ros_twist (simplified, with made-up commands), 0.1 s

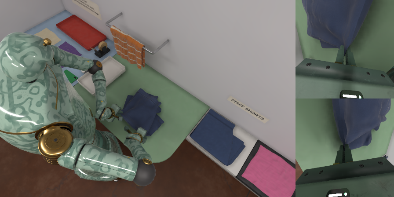R 383 -176 42, 44 30 -84, 70 46 54, 4. L 302 31 44, 50 22 -84, -77 -34 -54, 7. Base. Camera 250 -526 1129, 21 46 -86, 90 -43 -1

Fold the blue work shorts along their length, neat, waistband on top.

right_twist: {linear: {x: -0.045, y: -0.021, z: -0.032}, angular: {x: -0.16, y: 0.26, z: -0.03}}
right_gripper: {position: 0.000}
left_twist: {linear: {x: -0.048, y: -0.018, z: -0.034}, angular: {x: -0.04, y: 0.20, z: 0.01}}
left_gripper: {position: 0.004}
cmd_vel: {linear: {x: 0.000, y: 0.000}, angular: {z: 0.00}}
